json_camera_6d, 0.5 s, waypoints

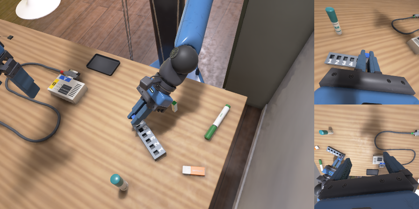R -318 -39 481, 11 52 84, -96 -15 22, 94. L -66 41 652, -61 71 34, -53 -69 49, 12. Camera 636, -11 -51 -85
{"right": {"position": [-0.318, -0.039, 0.481], "rotation": [-0.248, 0.838, -0.486, -0.962, -0.154, 0.225], "gripper": 0.094}, "left": {"position": [-0.066, 0.041, 0.652], "rotation": [-0.581, -0.118, -0.805, -0.533, -0.692, 0.486], "gripper": 0.012}}

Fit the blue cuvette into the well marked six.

{"right": {"position": [-0.318, -0.038, 0.481], "rotation": [-0.248, 0.838, -0.486, -0.962, -0.154, 0.225], "gripper": 0.094}, "left": {"position": [-0.066, 0.044, 0.658], "rotation": [-0.581, -0.115, -0.805, -0.535, -0.692, 0.485], "gripper": 0.007}}
